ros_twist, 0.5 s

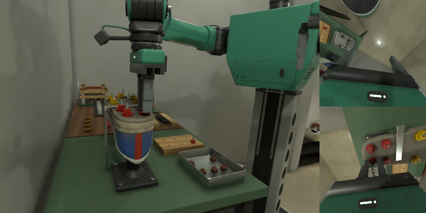R 717 -41 190, 1 1 -100, -39 -92 -1, 25. L 474 253 295, -1 0 -100, 0 100 0, 110. Camera 1001 299 286, -68 -70 -21, -72 69 4

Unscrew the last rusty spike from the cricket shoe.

right_twist: {linear: {x: 0.000, y: 0.001, z: 0.000}, angular: {x: 0.01, y: 0.00, z: -2.09}}
right_gripper: {position: 0.025}
left_twist: {linear: {x: 0.000, y: 0.000, z: 0.000}, angular: {x: 0.00, y: 0.00, z: 0.00}}
left_gripper: {position: 0.110}
